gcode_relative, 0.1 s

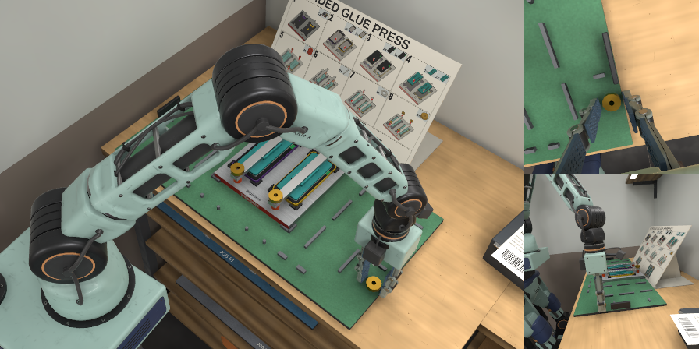R 392 -354 37, 0 0 -100, -9 -100 0, 39. Base. Camera -250 -516 1137, 52 34 -78, 56 -83 1

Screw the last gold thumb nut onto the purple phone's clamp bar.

G91 G1 X0.0 Y0.0 Z0.7 A-0.4 B-0.2 C0.0 S20.2
